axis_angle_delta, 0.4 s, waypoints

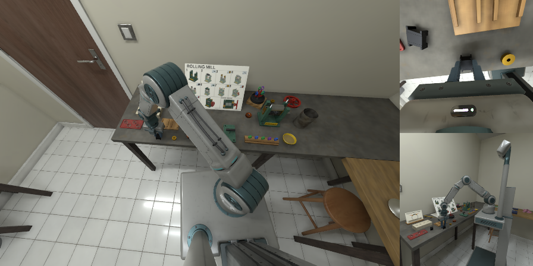R 457 377 830, 1 1 -100, -21 -98 -1, 27. Base. Camera -8 145 1565, 53 -4 -85, -8 -100 0

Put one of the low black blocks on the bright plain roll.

position: 0.0 -0.8 1.1; rotation: -0.04 0.02 -1.00 2.1; gripper: 0.0
base: 0.0 0.0 0.0
